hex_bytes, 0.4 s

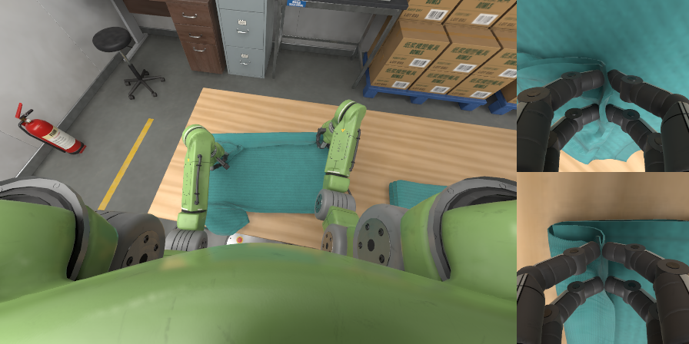R 300 686 463, 0 97 24, 3 24 -97, 0, tips 18 -9 144, 18 7 143, -18 8 144, -18 -6 143. L -176 675 354, 1 97 24, -68 18 -71, 0, tips 18 9 145, 18 -6 143, -18 -8 144, -18 8 144. Base. Head 0 66. Camera 1511, 0 91 41, 100 0 0

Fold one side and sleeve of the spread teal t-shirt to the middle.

7F28DE7D6800800800FFF80080080080080080080080080080080080087286283B800800800FFF800800800800800800800800800800800800800800800800800
